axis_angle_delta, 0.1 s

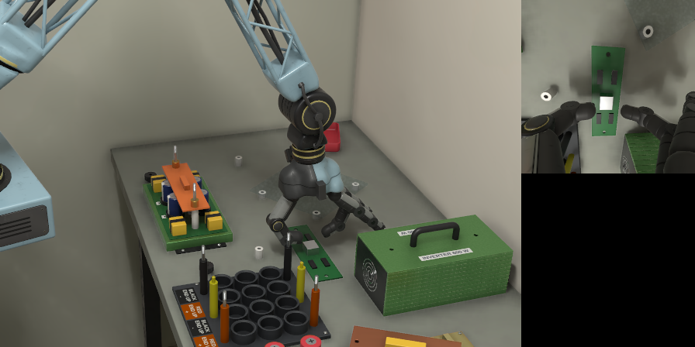R 647 -185 35, 8 -2 -100, 97 -23 9, 38, tips 0 -31 158, 30 125 157, 0 30 160, -30 125 157. Base. Camera -179 -1329 922, 46 75 -47, 86 -52 2

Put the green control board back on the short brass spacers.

position: 0.0 0.0 -1.6; rotation: -0.43 -0.90 -0.01 0.1; gripper: 3.0; thumb: 0.0 0.3 0.0; index: 0.0 -0.1 0.0; middle: 0.0 -0.5 0.0; ring: 0.0 0.0 0.0
base: 0.0 0.0 0.0
